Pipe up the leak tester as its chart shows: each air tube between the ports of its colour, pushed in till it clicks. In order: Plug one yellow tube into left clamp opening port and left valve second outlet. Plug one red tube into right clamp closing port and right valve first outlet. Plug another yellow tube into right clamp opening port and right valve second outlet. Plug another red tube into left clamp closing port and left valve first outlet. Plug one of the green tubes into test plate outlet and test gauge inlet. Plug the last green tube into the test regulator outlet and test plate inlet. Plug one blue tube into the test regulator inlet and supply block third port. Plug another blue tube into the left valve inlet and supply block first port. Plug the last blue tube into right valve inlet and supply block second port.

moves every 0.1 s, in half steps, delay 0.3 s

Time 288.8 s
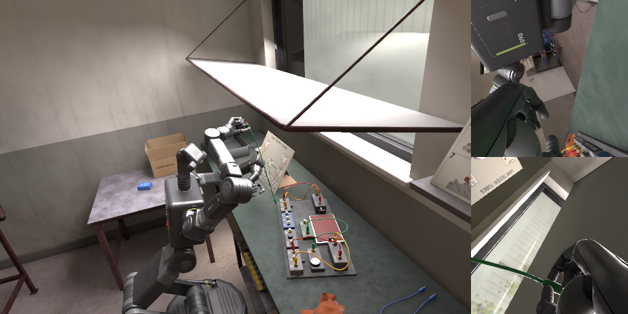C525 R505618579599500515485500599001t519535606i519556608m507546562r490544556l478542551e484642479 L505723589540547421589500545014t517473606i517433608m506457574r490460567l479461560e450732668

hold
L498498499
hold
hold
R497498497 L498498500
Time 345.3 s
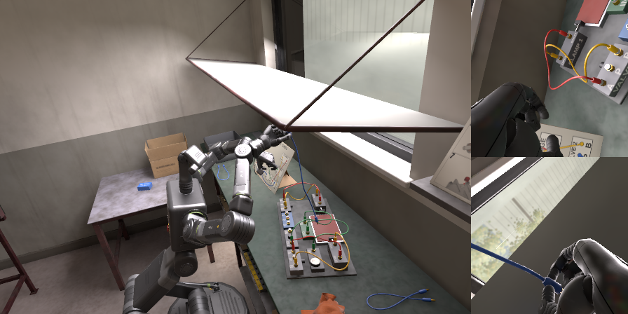C525 R544612535594470486515499599000t518536605i519556607m506545563r490543556l478541551e483657449 L525705621518590540410499543013t517473606i517433608m506457574r490460566l479461560e451686672

R468480579 L473512416518552481500
R469478560 L468512413517552477500
R474482540 L465512410516550475500
R481486528 L464512404517550471500
R489490513 L464516398516548469500
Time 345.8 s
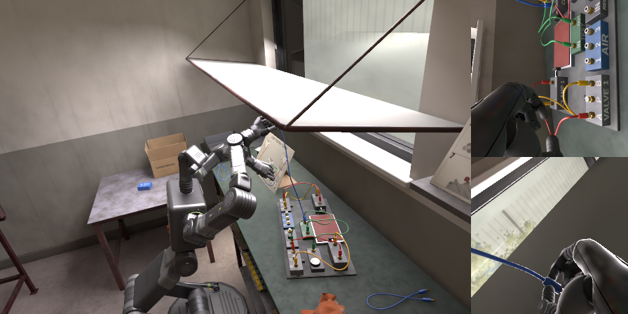C525 R536609559595471489511500599000t518536605i519556607m506545563r490543556l478541551e486646467 L522708600548578539438500578013t517473606i517433608m506457574r490460566l479461560e454688670

R495494503 L467518395514544467500e536516472
L483518397510540468500
L503514404508534469500
L527510433504522478500
Rt503518490 L545506461503512487500
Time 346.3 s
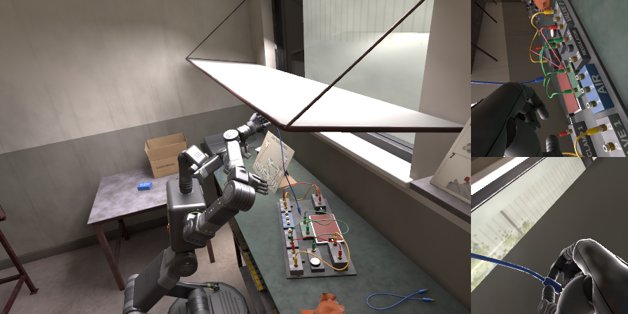C525 R533607562595471489511500599000t518536605i519556607m506545563r490543556l478541551e486643471 L516711575579557522473500596013t517473606i517433608m506457574r490460566l479461560e462692664

L546502486
L532500497
L515498502
hold
hold
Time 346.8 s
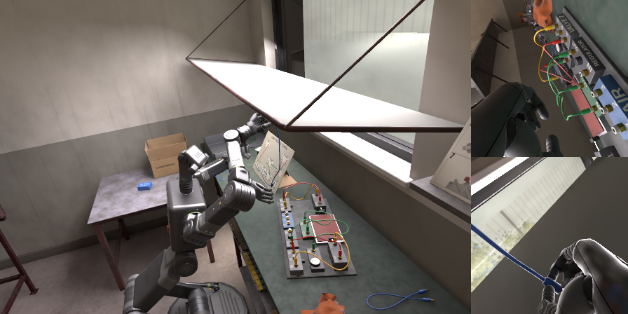C525 R534607562595471489511500599000t518535605i519556607m506545563r490543556l478541551e486643471 L525713564587547515483500599013t517473606i517433608m506457574r490460566l479461560e468697658

hold
hold
hold
hold
hold
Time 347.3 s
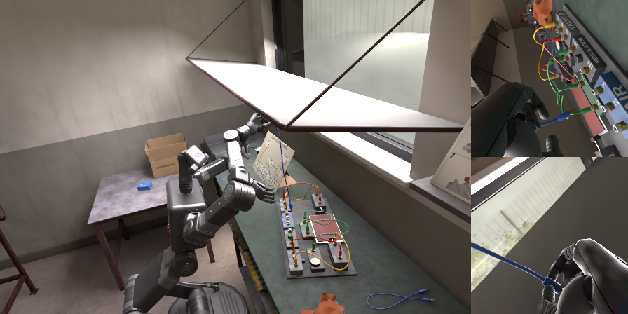C525 R533607562595470489511500599000t518535605i519556607m506545563r490543556l478541551e486643470 L526713565587547515483500599013t517473606i517433608m506457574r490460566l479461560e468697658

hold
hold
hold
hold
hold
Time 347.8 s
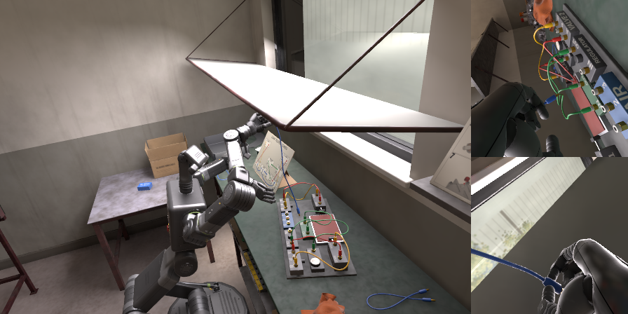C525 R533607562595471489511500599000t518535605i519556607m506545563r490543556l478541551e486643470 L526713565587547515483500599013t517473606i517433608m506457574r490460566l479461560e468697658

hold
L500498500
hold
L498498501
hold
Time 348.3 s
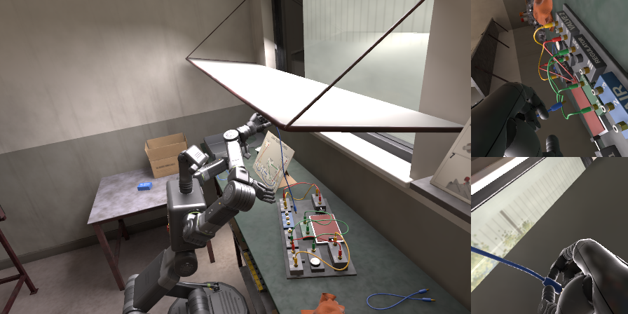C525 R533607562595471489511500599000t518535605i519556607m506545563r490543556l478541551e486643470 L526713565587547515483500599013t517473606i517433608m506457574r490460566l479461560e468697658

hold
hold
hold
hold
hold
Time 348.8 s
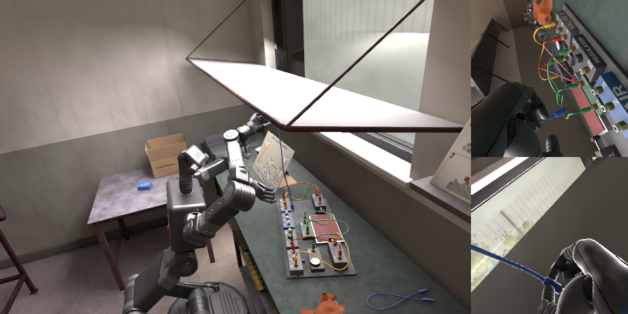C525 R533607562595470489511500599000t518535605i519556607m506545563r490543556l478541551e486643470 L526713565587547515483500599013t517473606i517433608m506457574r490460566l479461560e468697658

hold
hold
hold
hold
hold
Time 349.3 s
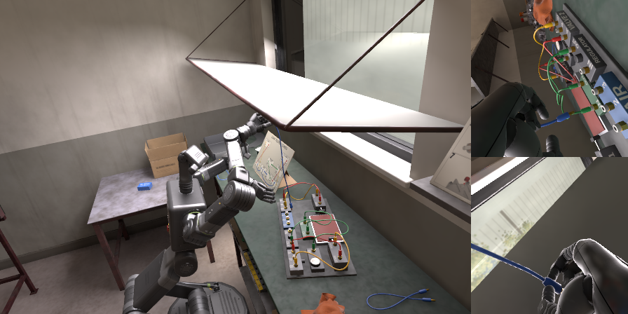C525 R533607562595470489511500599000t518535605i519556607m506545563r490543556l478541551e486643470 L526713565587547515483500599013t517473606i517433608m506457574r490460566l479461560e468697658

hold
hold
Ri504481486
hold
hold
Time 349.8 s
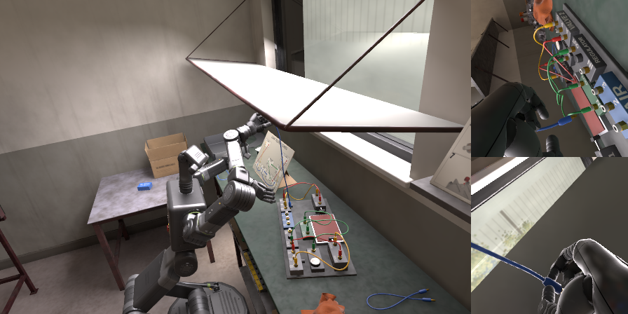C525 R533607562595471489511500599000t518535605i519556607m506545563r490543556l478541551e486643470 L526713565587547515483500599013t517473606i517433608m506457574r490460566l479461560e468697658

hold
hold
hold
hold
hold
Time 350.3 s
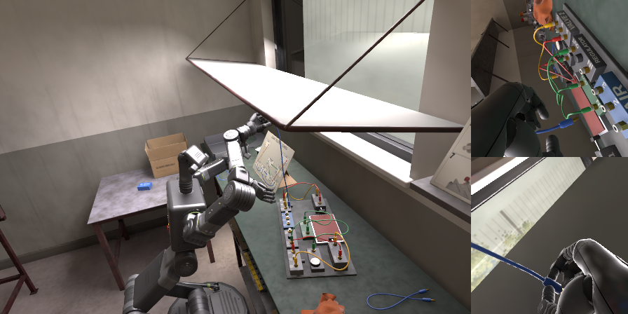C525 R533607562595471489511500599000t518535605i519556607m506545563r490543556l478541551e486643470 L526713565587547515483500599013t517473606i517433608m506457574r490460566l479461560e468697658

hold
hold
hold
hold
hold
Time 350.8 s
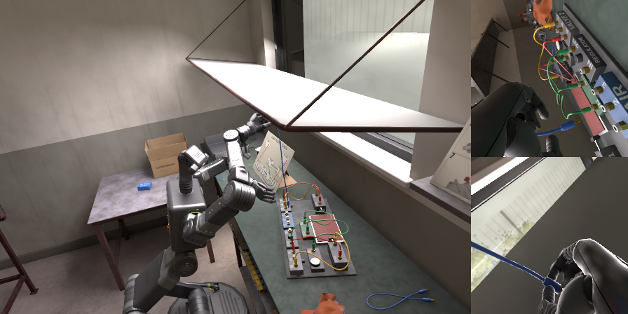C525 R533607562595470489511500599000t518535605i519556607m506545563r490543556l478541551e486643470 L526713565587547515483500599013t517473606i517433608m506457574r490460566l479461560e468697658

hold
hold
hold
hold
hold
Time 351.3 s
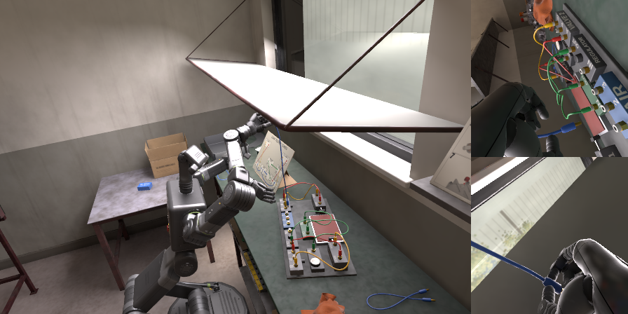C525 R533607562595470489511500599000t518535605i519556607m506545563r490543556l478541551e486643470 L526713565587547515483500599013t517473606i517433608m506457574r490460566l479461560e468697658

hold
hold
hold
hold
hold
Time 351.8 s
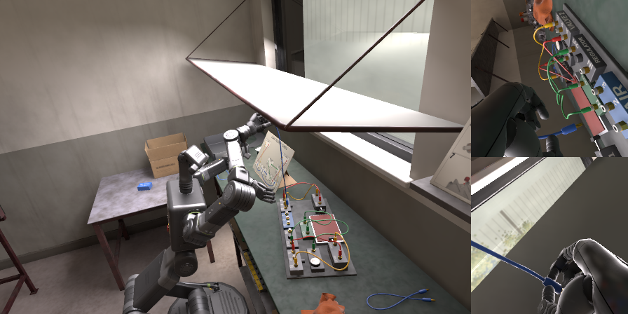C525 R533607562595471489511500599000t518535605i519556607m506545563r490543556l478541551e486643470 L526713565587547515483500599013t517473606i517433608m506457574r490460566l479461560e468697658

hold
hold
hold
hold
hold
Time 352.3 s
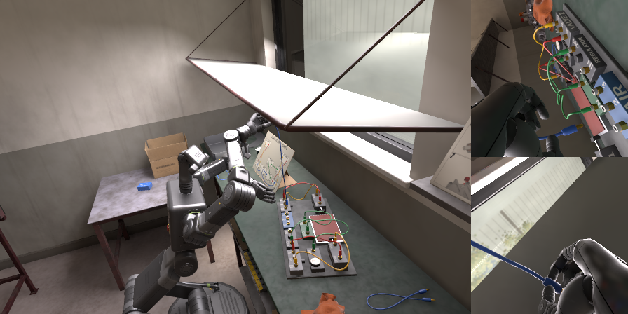C525 R533607562595471489511500599000t518535605i519556607m506545563r490543556l478541551e486643470 L526713565587547515483500599013t517473606i517433608m506457574r490460566l479461560e468697658

hold
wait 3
L500498500
L508508500501502496500
L518518499500502492500
L531528500499500488500
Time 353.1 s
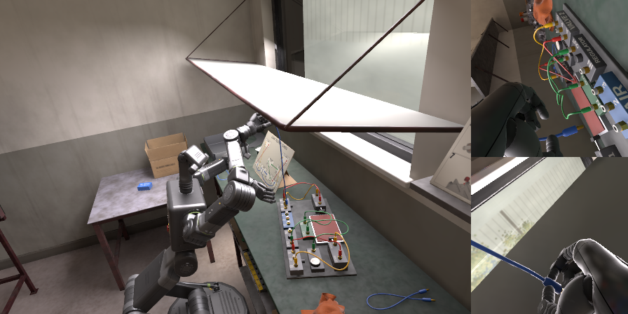C525 R533607562595470489511500599000t518535605i519556607m506545563r490543556l478541551e486643470 L526713565587547515483500599013t517473606i517433608m506457574r490460566l479461560e468697658

L540528502499500488500
L546524502501500487500
L549516503501500487500e503520495
L542508503
L536504505
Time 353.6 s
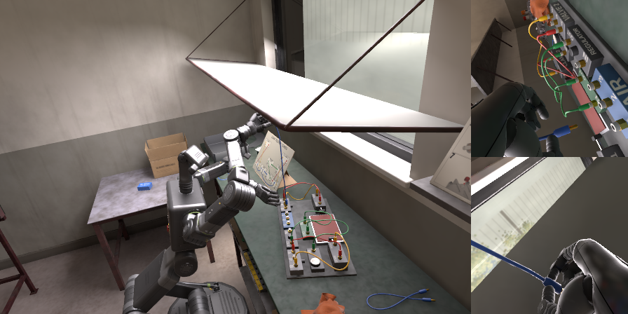C525 R534607562595471489511500599000t518535605i519556607m506545563r490543556l478541551e486643470 L534719565591540514484502599013t517473606i517433608m506457574r490460566l479461560e468705657

L528500505
L522498504t500497500i500503500
L515498502t500495500i500505500
L509496502
Li501505500
